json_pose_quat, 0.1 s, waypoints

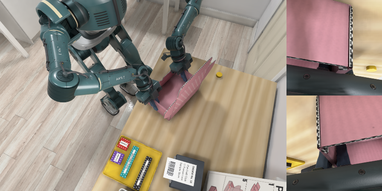R 492 -126 38, 51 -1 -86, 2 100 0, 9. L 498 99 23, 49 0 -87, 2 100 1, 9. Base. Camera 722 -426 865, -34 32 -88, 74 67 -4
{"right": {"position": [0.492, -0.126, 0.038], "rotation": [0.266, 0.009, 0.964, -0.003], "gripper": 0.009}, "left": {"position": [0.498, 0.099, 0.023], "rotation": [0.255, 0.011, 0.967, 0.001], "gripper": 0.009}, "base": [0.000, 0.000, 0.000]}

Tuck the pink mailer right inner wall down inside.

{"right": {"position": [0.491, -0.125, 0.024], "rotation": [0.262, 0.011, 0.965, -0.001], "gripper": 0.008}, "left": {"position": [0.498, 0.099, 0.015], "rotation": [0.254, 0.009, 0.967, -0.008], "gripper": 0.007}}
